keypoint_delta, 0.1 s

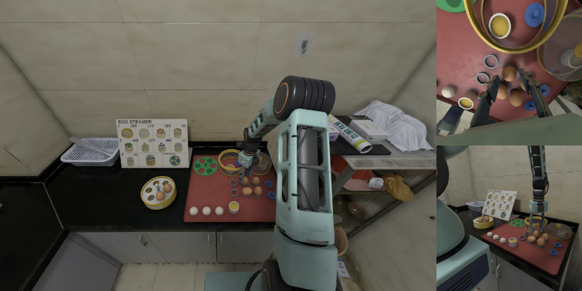R 147 691 542, 0 100 0, 71 0 71, 53. Base. Camera 763, 0 66 75, 100 0 0

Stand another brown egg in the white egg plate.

R500522500500500500500500500 B500500500
